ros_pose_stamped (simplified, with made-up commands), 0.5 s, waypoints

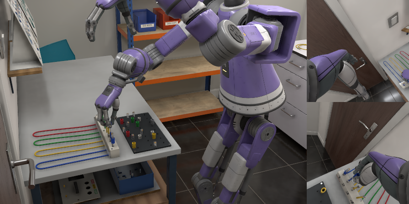R 518 18 110, 0 0 -100, 88 48 0, 5, tips 15 37 124, 24 56 126, 6 57 125, -10 42 56. L 536 209 497, 0 0 -100, -100 0 0, 96, tips 15 12 123, 21 -106 124, 4 -106 125, -13 -107 122. Base. Camera 765 1157 773, -31 -84 -45, -94 35 -1
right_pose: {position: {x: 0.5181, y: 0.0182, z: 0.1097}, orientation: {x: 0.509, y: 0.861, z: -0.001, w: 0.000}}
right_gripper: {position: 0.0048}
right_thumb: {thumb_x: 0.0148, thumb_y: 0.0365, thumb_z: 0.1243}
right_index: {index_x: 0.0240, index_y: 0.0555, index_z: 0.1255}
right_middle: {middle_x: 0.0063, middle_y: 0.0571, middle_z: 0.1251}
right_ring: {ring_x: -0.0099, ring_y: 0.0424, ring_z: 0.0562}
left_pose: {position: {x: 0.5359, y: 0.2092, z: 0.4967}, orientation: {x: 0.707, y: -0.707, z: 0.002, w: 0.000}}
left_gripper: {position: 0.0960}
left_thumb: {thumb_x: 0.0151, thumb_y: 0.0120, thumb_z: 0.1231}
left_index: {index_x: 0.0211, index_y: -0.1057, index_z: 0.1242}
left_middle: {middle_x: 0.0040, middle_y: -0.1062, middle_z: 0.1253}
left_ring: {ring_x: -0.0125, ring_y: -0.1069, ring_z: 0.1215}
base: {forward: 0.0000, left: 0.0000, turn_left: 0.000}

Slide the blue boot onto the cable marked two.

right_pose: {position: {x: 0.5184, y: 0.0199, z: 0.1017}, orientation: {x: 0.509, y: 0.861, z: -0.001, w: 0.001}}
right_gripper: {position: 0.0000}
right_thumb: {thumb_x: 0.0158, thumb_y: 0.0530, thumb_z: 0.1183}
right_index: {index_x: 0.0220, index_y: 0.0465, index_z: 0.1225}
right_middle: {middle_x: 0.0063, middle_y: 0.0491, middle_z: 0.1211}
right_ring: {ring_x: -0.0099, ring_y: 0.0434, ring_z: 0.0562}
left_pose: {position: {x: 0.5360, y: 0.2092, z: 0.4966}, orientation: {x: 0.707, y: -0.707, z: 0.002, w: 0.001}}
base: {forward: -0.0001, left: -0.0001, turn_left: 0.000}
